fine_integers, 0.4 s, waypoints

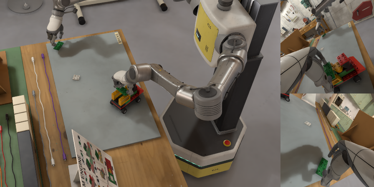R 811 -373 45, 0 0 -100, 62 79 0, 30, tips 14 18 123, 16 83 124, 6 47 80, -11 43 71. L 573 124 125, 0 0 -100, -52 85 0, 28, tips 15 -19 122, 17 -80 123, 7 -48 68, -11 -46 61. Base. Camera 900 1288 1518, -22 -61 -76, -96 29 4
81114,-37328,4466,10256,29688,-35,3002,1437,1846,12265,1649,8279,12367,624,4658,8042,-1076,4312,7097,57321,12379,12522,8525,-30215,17,2845,1457,-1945,12226,1664,-8002,12334,712,-4817,6796,-1067,-4617,6052,0,0,0

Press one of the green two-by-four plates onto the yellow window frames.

81106,-37326,4503,10256,29693,-26,3053,1425,1841,12265,1601,8345,12401,626,4660,8053,-1124,4309,7022,57232,12423,12053,8510,-30165,187,1346,1454,-2838,12043,1771,-7184,12118,713,-4823,6795,-1063,-4534,6118,4,0,2
